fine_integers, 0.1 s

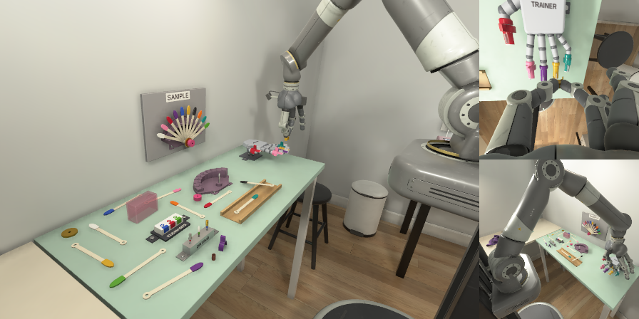R 607 -136 142, 2 -11 -99, 16 -98 11, 0, tips 0 -11 175, 30 95 176, 0 11 177, -30 96 176. Camera 63 788 423, 61 -70 -37, -74 -67 6
60706,-13570,14180,30196,2484,123,0,0,-1149,17515,3034,9489,17595,0,1078,17728,-3034,9581,17562

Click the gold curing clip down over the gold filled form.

61028,-13393,13270,30185,2615,129,0,0,1171,16245,3034,9566,17593,0,-2714,15441,-3034,9540,17580
